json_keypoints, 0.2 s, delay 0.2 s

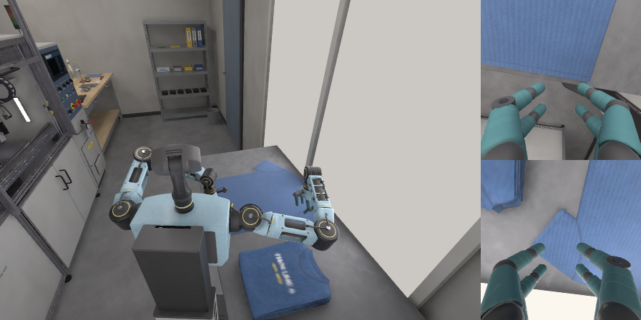R 334 -529 966, 0 1 -100, 88 48 1, 45, tips 19 -31 131, 19 31 131, -19 31 131, -19 -31 131. L 309 -43 948, 0 1 -100, -89 -46 -1, 46, tips 19 32 131, 19 -31 131, -19 -31 131, -19 31 131. Base. Camera -495 -214 1810, 83 2 -56, 3 -100 1
{"right": {"points": [334.3, -530.2, 1086.3, 305.8, -544.0, 966.1, 363.0, -513.1, 966.5], "thumb": [18.6, -30.6, 131.2], "index": [18.6, 30.6, 131.1], "middle": [-18.6, 30.6, 131.1], "ring": [-18.6, -30.6, 131.1]}, "left": {"points": [309.0, -45.0, 1068.4, 279.7, -58.7, 948.1, 338.4, -28.0, 948.6], "thumb": [18.6, 31.6, 131.2], "index": [18.6, -30.9, 131.2], "middle": [-18.6, -30.9, 131.2], "ring": [-18.6, 31.0, 131.2]}, "base": [0.0, 0.0, 0.000]}

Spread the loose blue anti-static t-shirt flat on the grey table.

{"right": {"points": [316.7, -574.0, 1024.4, 285.5, -584.4, 904.4, 347.4, -562.1, 904.4], "thumb": [18.6, -30.8, 131.2], "index": [18.6, 30.9, 131.1], "middle": [-18.6, 30.9, 131.1], "ring": [-18.6, -30.9, 131.1]}, "left": {"points": [281.8, -87.0, 1020.2, 250.5, -97.2, 900.2, 312.8, -75.3, 900.2], "thumb": [18.6, 31.2, 130.5], "ring": [-18.6, 30.9, 131.2]}}
